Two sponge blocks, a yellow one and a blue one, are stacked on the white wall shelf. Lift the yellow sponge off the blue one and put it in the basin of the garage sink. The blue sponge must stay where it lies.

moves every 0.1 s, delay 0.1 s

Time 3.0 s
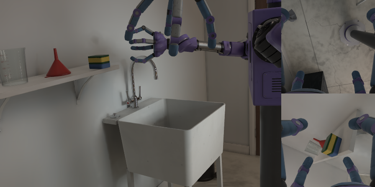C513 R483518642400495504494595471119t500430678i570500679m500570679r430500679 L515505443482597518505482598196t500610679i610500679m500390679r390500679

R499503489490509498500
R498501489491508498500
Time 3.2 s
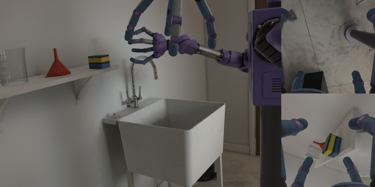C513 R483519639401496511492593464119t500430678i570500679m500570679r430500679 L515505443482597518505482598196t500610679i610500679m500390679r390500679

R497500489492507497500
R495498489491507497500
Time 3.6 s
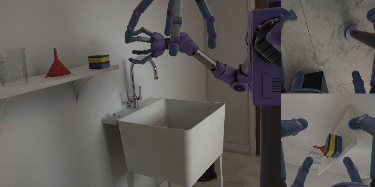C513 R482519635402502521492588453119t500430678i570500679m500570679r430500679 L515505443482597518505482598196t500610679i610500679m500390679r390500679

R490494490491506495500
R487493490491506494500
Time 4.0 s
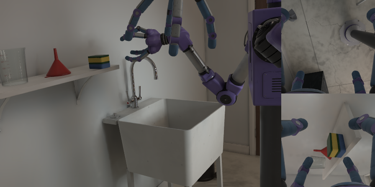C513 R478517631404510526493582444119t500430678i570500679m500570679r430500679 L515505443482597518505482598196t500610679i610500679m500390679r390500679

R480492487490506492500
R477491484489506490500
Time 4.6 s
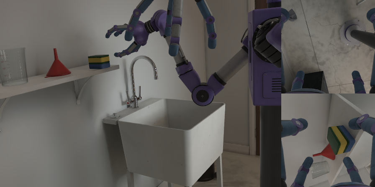C513 R463513621413538533501566425119t500430678i570500679m500570679r430500679 L515505443482597518505483598196t500610679i610500679m500390679r390500679

R479489483492511486500
R482490487494512487500
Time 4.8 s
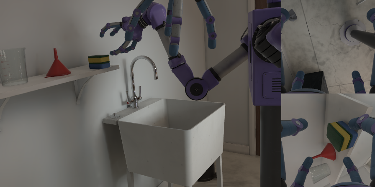C513 R458511617420548535502561421119t500430678i570500679m500570679r430500679 L515505443482597518505483598196t500610679i610500679m500390679r390500679

R485493492495512488500
R489496497496510490500
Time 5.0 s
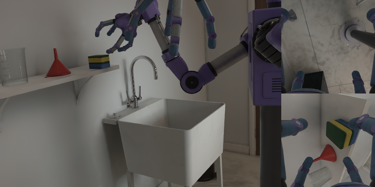C513 R454509615428557540500557418119t500430678i570500679m500570679r430500679 L515505443482597518505482598196t500610679i610500679m500390679r390500679

R493499502497508493500
hold
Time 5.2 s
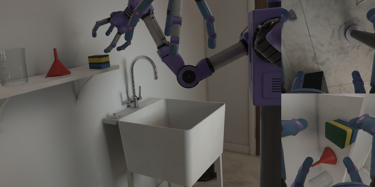C513 R453509615435563543498555416119t500430678i570500679m500570679r430500679 L515505443482597518505482598196t500610679i610500679m500390679r390500679

R499501501
hold
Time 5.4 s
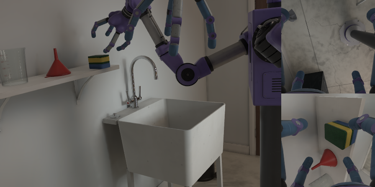C513 R452509615437564543497554416119t500430678i570500679m500570679r430500679 L515505443482597518505482598196t500610679i610500679m500390679r390500679

R500500500500500500500
hold
hold
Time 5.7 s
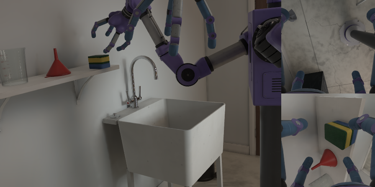C513 R452509615437564544497554416119t500430678i570500679m500570679r430500679 L515505443482597518505482598196t500610679i610500679m500390679r390500679

R494501501
R485504502
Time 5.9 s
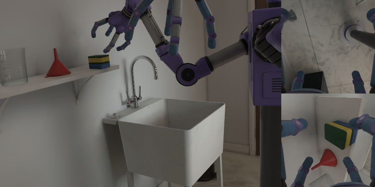C513 R452509615437564543497554416119t500430678i570500679m500570679r430500679 L515505443482597518505482598196t500610679i610500679m500390679r390500679

R478508504500501500500
R476513505
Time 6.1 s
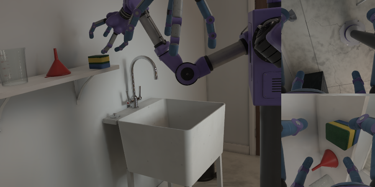C513 R448510616437565544497554416119t500430678i570500679m500570679r430500679 L515505443482597518505482598196t500610679i610500679m500390679r390500679

R479516507
R484518507
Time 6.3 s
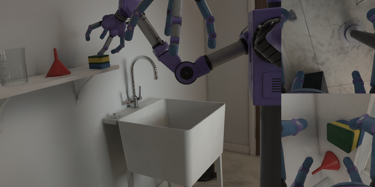C513 R443513617438565544497554416119t500430678i570500679m500570679r430500679 L515505443482597518505482598196t500610679i610500679m500390679r390500679

R489517506501501501500
R492514504
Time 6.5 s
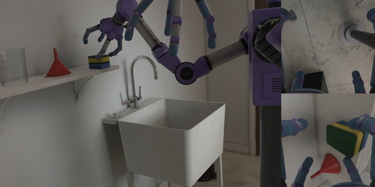C513 R441516619438565544496554416119t500430678i570500679m500570679r430500679 L515505443482597518505482598196t500610679i610500679m500390679r390500679

R495508503
hold
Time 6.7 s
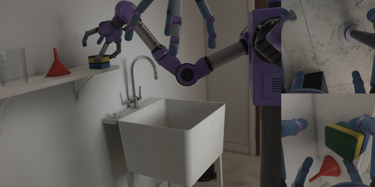C513 R439519620438564545495555416119t500430678i570500679m500570679r430500679 L515505443482597518505482598196t500610679i610500679m500390679r390500679

R500501501
hold
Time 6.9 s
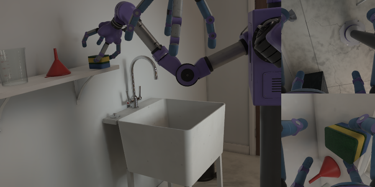C513 R439519620438564545495555416119t500430678i570500679m500570679r430500679 L515505443482597518505482598196t500610679i610500679m500390679r390500679

hold
Rt500507500i493500500m500493500r507500500
Rt500512500i488500500m500488500r512500500
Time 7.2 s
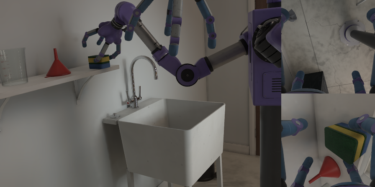C513 R439520620438564545495555416119t500431678i570500679m500569679r430500679 L515505443482597518505482598196t500610679i610500679m500390679r390500679

Rt500512500i488500500m500488500r512500500
Rt500511500i488500500m500488500r512500500
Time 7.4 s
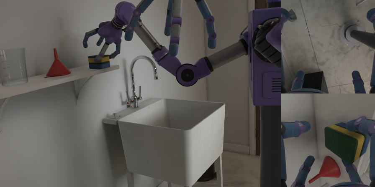C513 R439520620438564545495555416102t500439678i562500679m500562679r438500679 L515505443482597518505482598196t500610679i610500679m500390679r390500679

Rt500501500i498500500m500498500r502500500
Rt500509498i485500497m500485497r514500497
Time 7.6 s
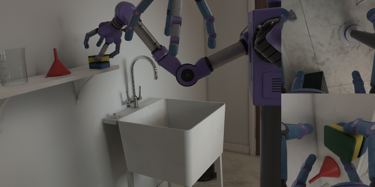C513 R439520620438564545495555416091t500446678i556499679m500556679r445500679 L515505443482597518505482598196t500610679i610500679m500390679r390500679

Rt500504500i495501500m501495500r505500500
Rt500503501i496501501m501496501
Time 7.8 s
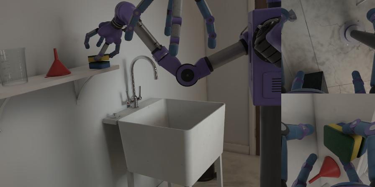C513 R439520620438564545495555416083t500449678i551499678m499551678r450500678 L515505443482597518505482598196t500610679i610500679m500390679r390500679

Rt500504500i491501498m501491498r508500499
Rt500517494i472501490m501472490r525500491
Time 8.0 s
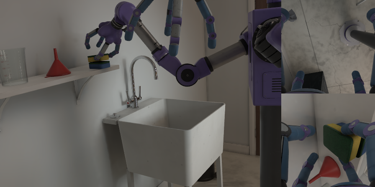C513 R439520620438564545495555416083t500450679i552499679m499552679r451500678 L515505443482597518505482598196t500610679i610500679m500390679r390500679

R501498499t500500501i499502500m501499500r498500501
R501489499t500494502i507503502m503506502
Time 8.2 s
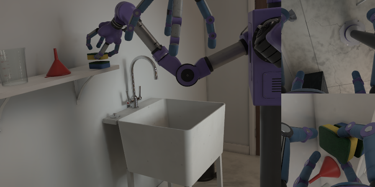C513 R439520620438564545495555416060t500460675i539496675m496540676r465500674 L515505443482597518505482598196t500610679i610500679m500390679r390500679

R503480498i512505503m505511503
R508473497i506504502m504505501
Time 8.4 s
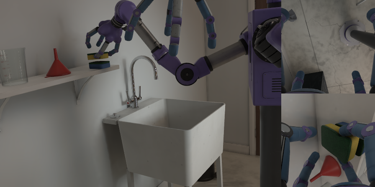C513 R439518620438564545495555416075t500453678i547498678m498548678r456500678 L515505443482597518505482598196t500610679i610500679m500390679r390500679

R514473495r498500500
R518477496m502500500
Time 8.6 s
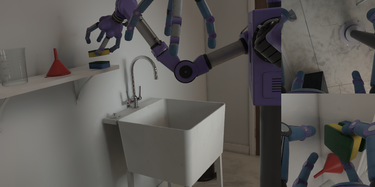C513 R441511619438564545495555416083t500451679i554500680m500553680r451500679 L515505443482597518505482598196t500610679i610500679m500390679r390500679

R518486497i498502500m502498500
R512493499i497502499m502497500
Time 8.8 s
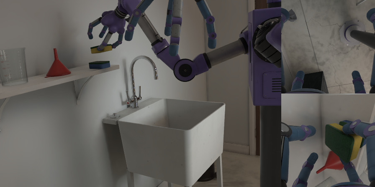C513 R445507618438564545495555416083t500451679i555501680m501554680r450500679 L515505443482597518505482598196t500610679i610500679m500390679r390500679

Ri496501498m501496499
Ri495501498m501496499
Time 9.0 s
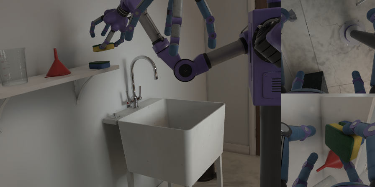C513 R447506618437564545495555416083t500451679i554501680m501554680r450500679 L515505443482597518505482598196t500610679i610500679m500390679r390500679

Ri495501499m501495499
Rm501495499
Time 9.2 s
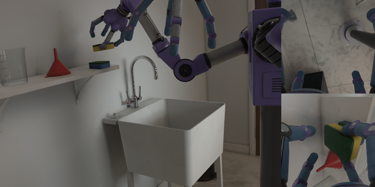C513 R447506618438564545495555416082t500451679i552501679m501553679r450500679 L514505443482597518505482598196t500610679i610500679m500390679r390500679

Ri496501499
Ri496501499m501495499
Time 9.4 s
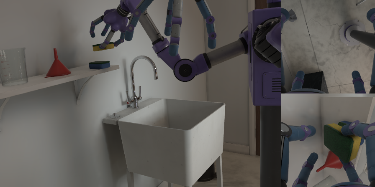C513 R447506618438564545495555416081t500451679i551500679m500551679r450500679 L515505443482597518505482598196t500610679i610500679m500390679r390500679

Ri496501499
hold
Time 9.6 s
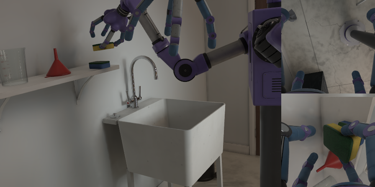C513 R447506618438564545495555416080t500451679i551500679m500551679r450500679 L515505443482597518505482598196t500610679i610500679m500390679r390500679

Ri496502499m501496499
R505500503500501500500
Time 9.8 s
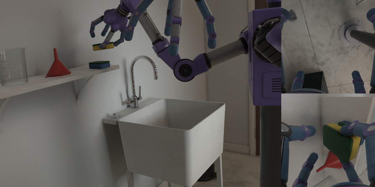C513 R447506618438564545495555416080t500451679i550500679m500550679r450500679 L515505443482597518505482598196t500610679i610500679m500390679r390500679

R516501510500503500500
R528503519501506500500
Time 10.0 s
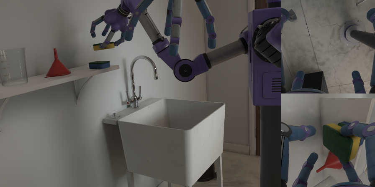C513 R448506618438564546495555416079t500451679i550500679m500550679r450500679 L514505443482597518505482598196t500610679i610500679m500390679r390500679

R538506526501508500500i497502500
R543510529501509500500m502496499
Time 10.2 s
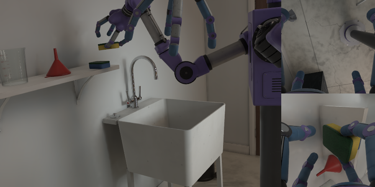C513 R455506623440563549490555417079t500451679i549500678m499550679r450500679 L515505443482597519505482598196t500610679i610500679m500390679r390500679

R545514531501510500500
R544519530501511499500
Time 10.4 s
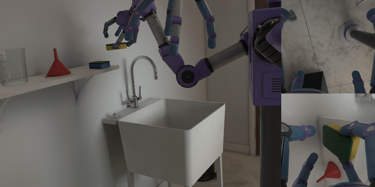C513 R465509629443563553485556418079t500451679i549500679m500550679r450500679 L515505443482597519505482598196t500610679i610500679m500390679r390500679

R542524529501511499500
R538530528501511498500
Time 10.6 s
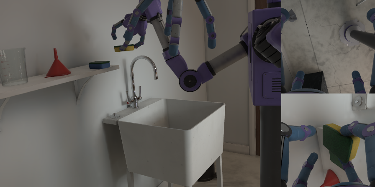C513 R472511634446562557480556420079t500451679i549500679m500549679r450500679 L514505443482597519505482598196t500610679i610500679m500390679r390500679

R534536528500511498500
R528542526499511498500
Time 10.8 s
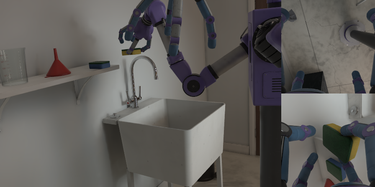C513 R481517639450562561475557422079t500451679i549500679m500549679r450500679 L515505443482597519505482598196t500610679i610500679m500390679r390500679

R522546525498511498500
R516549523498510498500
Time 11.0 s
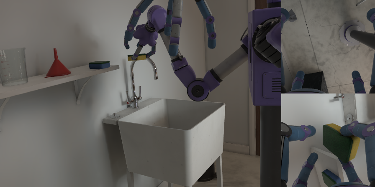C513 R488528646457563565468556424079t500451679i549500679m500549679r450500679 L515505443482597519505482598196t500610679i610500679m500390679r390500679

R511551521498510498500i498503499
R508553519498509498500
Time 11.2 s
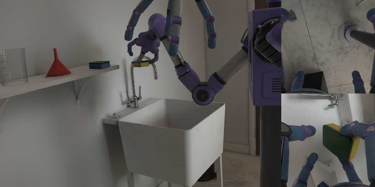C513 R492539651462564567463556426079t500451679i549500679m500549679r450500679 L514505443482597519505482598196t500610679i610500679m500390679r390500679

R505553518497508498500m503497498
R504553519497508499500
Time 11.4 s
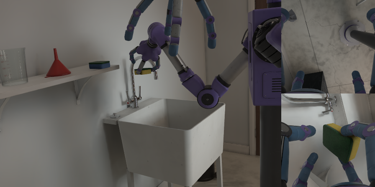C513 R493550655467566568459555427079t500451679i550500679m500549679r450500679 L514505443482597519505482598196t500610679i610500679m500390679r390500679

R502554518497507499500m503498499
R502554517497507499500
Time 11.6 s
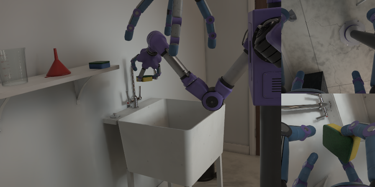C513 R494561659472568568455553428079t500451679i550500679m500549678r450500679 L515505443482597519505482598196t500610679i610500679m500390679r390500679

R503554518497507499500
R504553518497506499500i497502499
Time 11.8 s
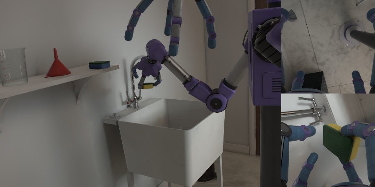C513 R495573662476569568452552430079t500451679i550500679m500550678r450500679 L515505443482597519505482598196t500610679i610500679m500390679r390500679

R504553518497506499500
R504553517497506499500m502497500
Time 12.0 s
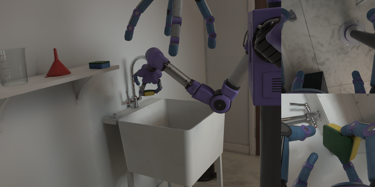C513 R496584666479571567449551431079t500451679i550500679m500550678r450500679 L515505443482597519505482598196t500610679i610500679m500390679r390500679

R505554517497506499500
R507553518497506499500
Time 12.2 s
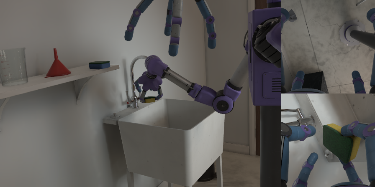C513 R497593669482572567447550432079t500451679i550500679m500550678r450500679 L515505443482597519505482598196t500610679i610500679m500390679r390500679

R508553519497506499500m501497500
R508552519497506499500
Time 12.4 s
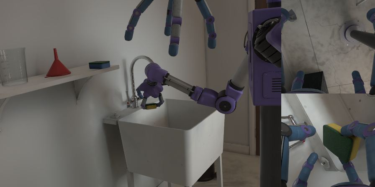C513 R499607674487574566443549434080t500451679i550500678m500550679r450500679 L515505443482597519505482598196t500610679i610500679m500390679r390500679

R508552518496506499500i498501500
R508552518496506499500
